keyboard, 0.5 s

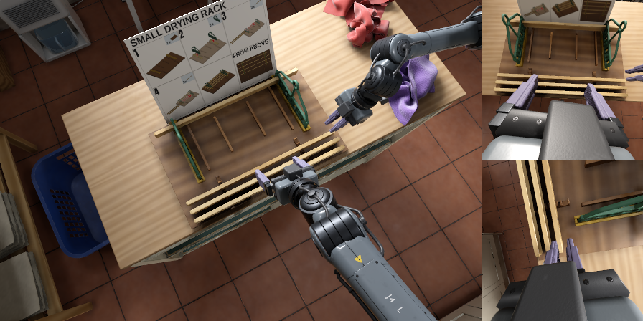R 282 913 372, -38 90 -20, -45 1 89, 18. L 95 790 199, -30 76 58, 93 9 36, 94. Base. Camera 1880, 0 96 27, 100 0 0

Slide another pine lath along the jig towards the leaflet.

R> d3 f9 s9 i1
